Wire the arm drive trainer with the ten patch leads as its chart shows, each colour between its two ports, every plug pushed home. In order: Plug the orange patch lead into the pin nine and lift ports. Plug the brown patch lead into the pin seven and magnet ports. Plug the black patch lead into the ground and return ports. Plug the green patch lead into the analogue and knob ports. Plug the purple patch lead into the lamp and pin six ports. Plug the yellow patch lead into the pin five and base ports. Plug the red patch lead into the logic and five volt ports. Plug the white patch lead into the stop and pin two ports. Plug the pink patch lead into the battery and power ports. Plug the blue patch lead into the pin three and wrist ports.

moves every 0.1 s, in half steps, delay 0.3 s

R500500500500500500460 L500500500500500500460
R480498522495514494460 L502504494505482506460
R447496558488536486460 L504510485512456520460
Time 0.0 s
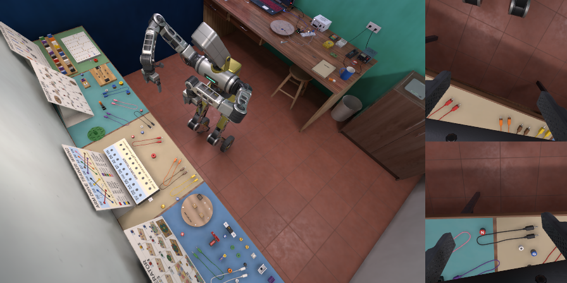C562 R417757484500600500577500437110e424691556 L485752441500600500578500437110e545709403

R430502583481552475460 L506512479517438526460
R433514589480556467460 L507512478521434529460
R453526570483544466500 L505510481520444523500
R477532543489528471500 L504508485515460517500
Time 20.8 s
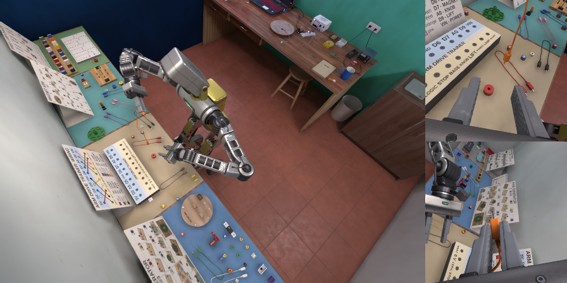C562 R430693386538534414466419453011e389707494 L444761370424553537544500590040e556736333

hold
L495498533500496473500
L490498562497492445500
L484504566488478437500
L480516550480462446500
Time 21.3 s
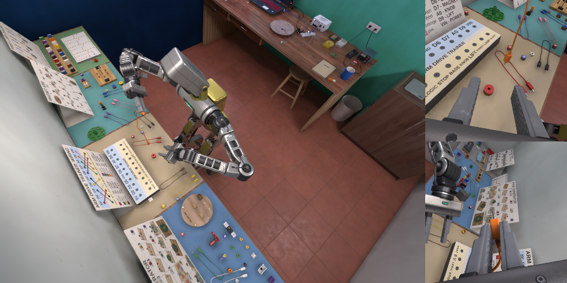C562 R431693386538534414466419453011e389707494 L444761372427558537543497590040e553735332

L469536536475448468500
L457554530473440491500e356440526
L450568534480440515500e356472537
L447572541487444531500
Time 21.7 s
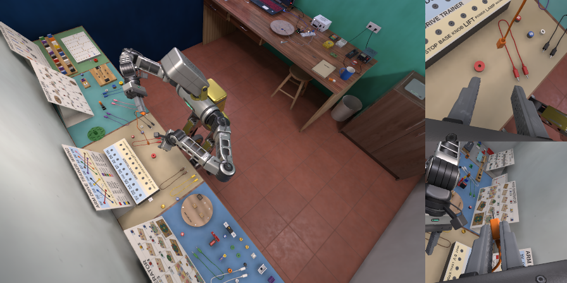C562 R430693386538534414466419453011e389707494 L439764383448584513518496598040e522721329

L442558532497460534500
L431532513501478525500
L435516497502490514500
L449510495501494507500
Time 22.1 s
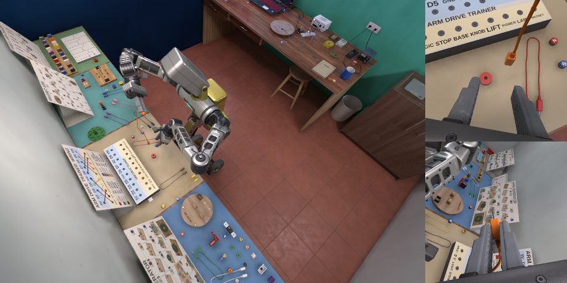C562 R430693386538534414466419453011e389707494 L429777390438577483482507598040e499718335

L468506498
hold
hold
hold
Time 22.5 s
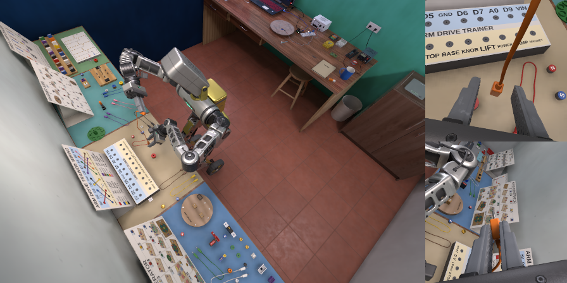C562 R430693386538534414466419453011e389707494 L417780390432570478473504596040e487724340

hold
L503502499
L507502499e502496501
Le503494499
hold
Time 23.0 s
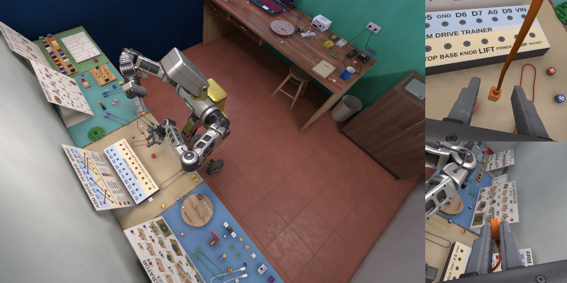C562 R430693386538534414466419453011e389707494 L416780390432570479474504596040e487725340

hold
L500500500500500500460
hold
hold
hold
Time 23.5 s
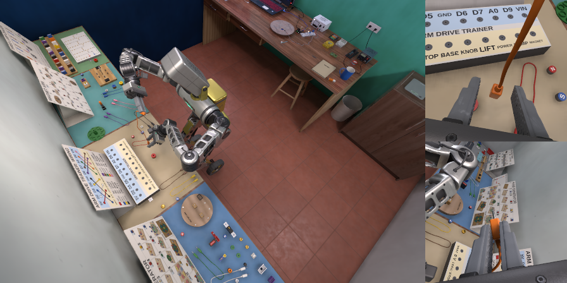C562 R430693386538534414466419453011e389707494 L417781390432570479474504596040e487724340

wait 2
R495506497500500504500
R462534477496502522500
R427564458495504542500
R408584451494504553500
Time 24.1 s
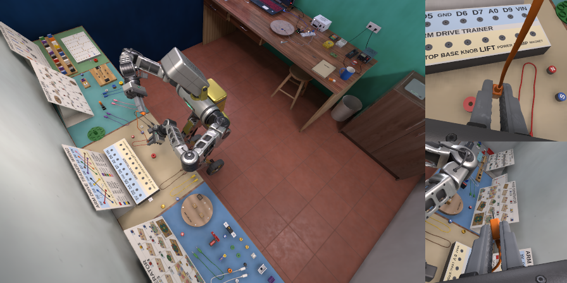C562 R430693386538534414466419453011e389707494 L417780390432570479474504596011e487724340

R406588455497502556500
R406590464501500558500e493520488
R409594472504498562500e495518493
R410598479505496563500e494520495
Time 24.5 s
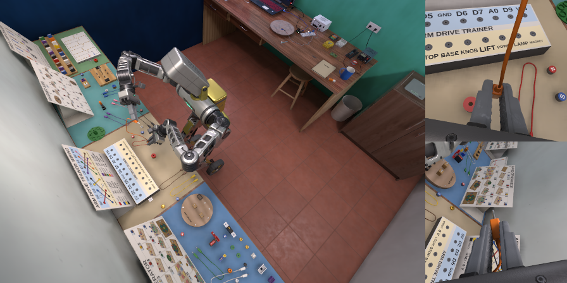C562 R418704379527540412488411456011e387711492 L417781390432570479474504596011e487724340

R412600484508492562500 L493498497500502500500
R415602492512490563500 L459492476503512499500
R416604499516486563500 L422486455504522500500e528496484
R417606507520484565500 L401480443504528500500e520494490
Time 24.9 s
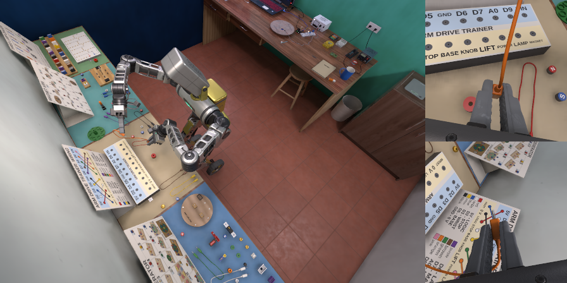C562 R396727372506550414533417454011e385718489 L417780390432570479474504596011e487724340

R421606513521480566500 L399480442504530500500e509498495
R425604522524478565500 L404500445504528502500e493512501
R430604526526476561500 L415528450504526502500e479524507
R440610524526476552500 L444570469502518501500
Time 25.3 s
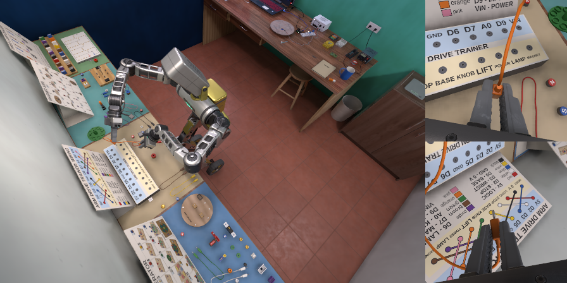C562 R378749372489559420571448452011e384723488 L401778381431572491489502599011e491723338

R454616522522480542500 L476594486
R473620514515488525500 L495570497
R489616508506496512500 L500526500
R498574504
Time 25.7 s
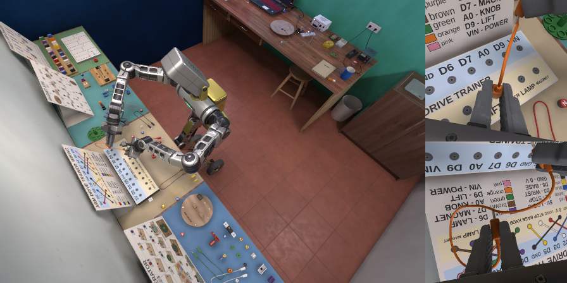C562 R364772377476566429592491461011e383730488 L386787372430572504505500600011e487732339

R502526501
hold
hold
R500508500501500498500 L498508499498502499500
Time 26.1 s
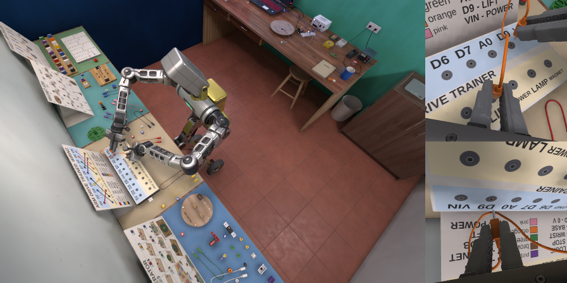C562 R362792379473567431593500464011e382737487 L386793372430571504505500600011e486734339

R499514497 L497514501
R499518497 L499518502
R500516500 L499516502
R500512500 L500512500
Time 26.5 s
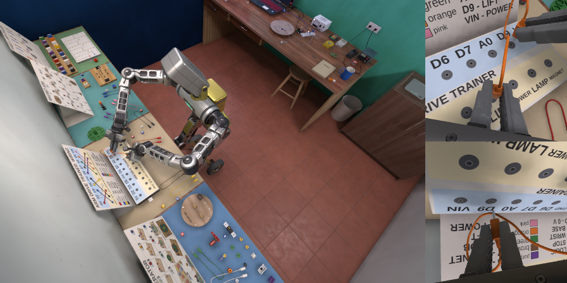C562 R362792379473567431593500464011e382737486 L386793372430571503505500600011e486734339

R498508499 L498508499
R500506500 L500506500
R501510503 L503508499
R502512501 L502512501
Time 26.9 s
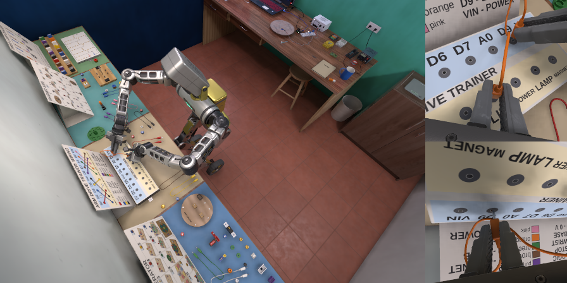C562 R362795378474567431593500464011e382739486 L385796372430572504506500600011e485736339

R500514500 L500514500
hold
L500510500
hold
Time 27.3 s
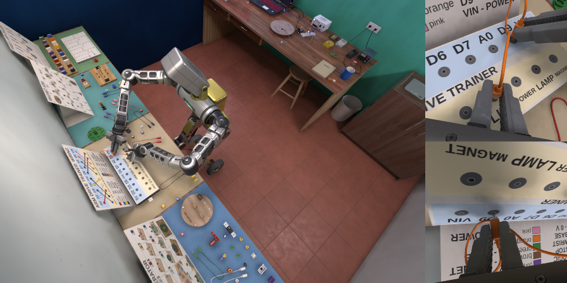C562 R362796378473567430593500464011e382739486 L386797372430571503506501600011e486737339

hold
R500506500 L499514497500500500500
L497520496501500503500
L496524500501500507500
R501508498501500498500 L495526502499500506500
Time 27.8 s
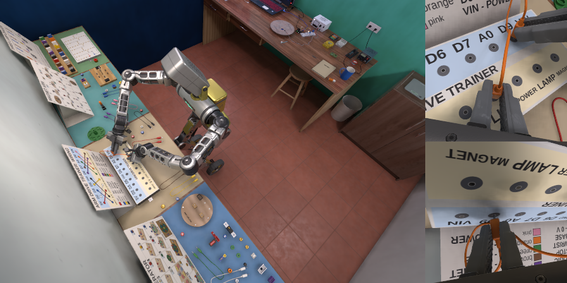C562 R362797378473567430593500464011e382740486 L386798372429571504506501600011e486738339

R501514498499500497500 L496528500500500500500e490508506
R502520496496498498500 L495522497502500492500e488490507
R499524497496498500500e501514503 L496524500501500489500
R497528496496500500500e501516498 L496522503499500488500
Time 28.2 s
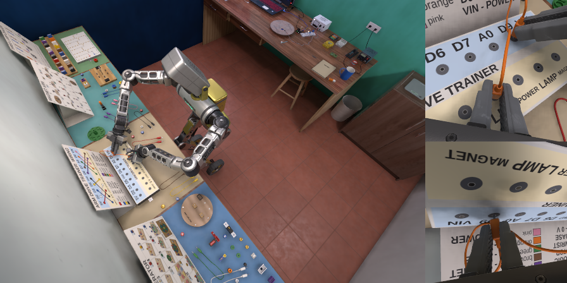C562 R362797379473566430593500464011e382740486 L386799372427568503506501600011e486740339

R498528495501500498500e501506494 L499512502501500494500
R501530494508500497500e501502485 L500502500500500500500
R499522497511500496500e500490478 L500500500502500501500
R496520498512500494500e501488480 L500500500
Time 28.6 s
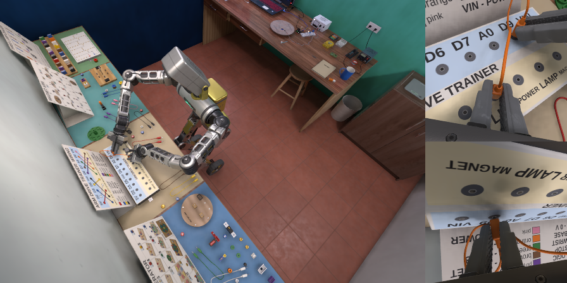C562 R361799378473563427593499464011e383742487 L385799372430571503506501600011e485737340

R497510501506500496500e500492491
R499502502503500499500
R501498503500500500500
hold
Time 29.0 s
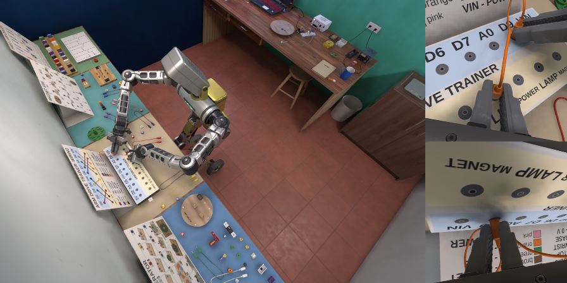C562 R361799378474566430594499465011e382739485 L385799372429570504506500600011e485737339

hold
R502498501500500500513 L501500498500500500517
hold
hold
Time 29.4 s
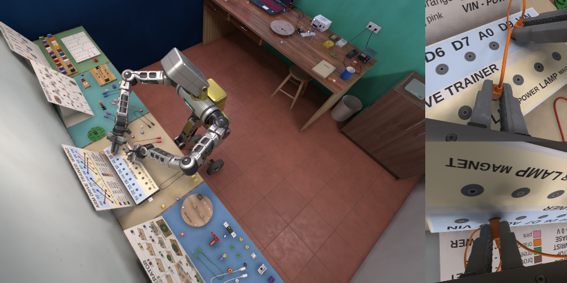C562 R361799378474566430594499465011e382740485 L385799372429571504506500600011e485737339

hold
hold
hold
R502496505 L506494501
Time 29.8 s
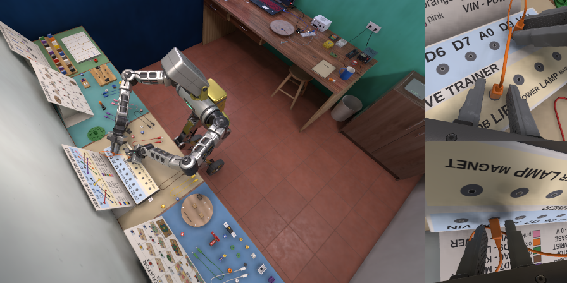C562 R362798378474566430594499465024e382739485 L386799372429571504506500600028e485737339

R517476539 L542468500
R535452575 L581442497498502499500
R555448593500502500500 L604442497494514495500
R567460590500502496500 L606464498488530488500
R569470578496512480500 L592488493484544479500
R567472563491522464500 L577502488479556474500
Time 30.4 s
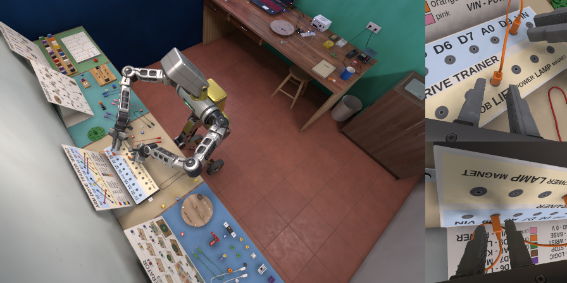C562 R367792389474566430593499464024e383736500 L397791372430571504507501600028e497731333

R553476541486530451500 L570510485479564474500
R540478524484534446500 L569514482479568474500
R531480513484536441500 L569512480483568476500
R527480509484536441500e510498520 L570512480487570476500e515506496
